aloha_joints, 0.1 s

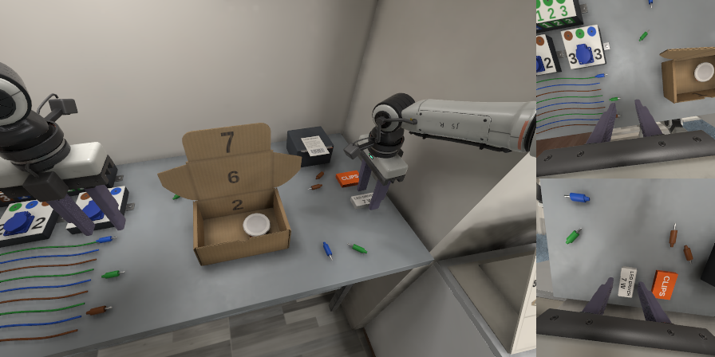R joints 91 32 -114 66 -85 71 -67, 576 -280 34, 2 -10 -99, 98 20 0, 56. L joints 83 65 -78 114 90 -96 60, 410 300 160, 0 0 -100, 19 -98 0, 44. Torso joints 375. Base. Camera 150 -1 545, 70 -1 -72, -2 -100 0
[1.451, 1.129, -1.365, 1.991, 1.567, -1.679, 1.053, 0.34, 1.584, 0.553, -1.984, 1.158, -1.490, 1.247, -1.169, 0.44, 0.375, 0.000, 0.000, 0.000]

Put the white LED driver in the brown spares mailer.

[1.443, 1.130, -1.370, 1.993, 1.559, -1.669, 1.053, 0.34, 1.557, 0.532, -2.011, 1.119, -1.480, 1.205, -1.184, 0.44, 0.380, 0.000, 0.000, 0.000]
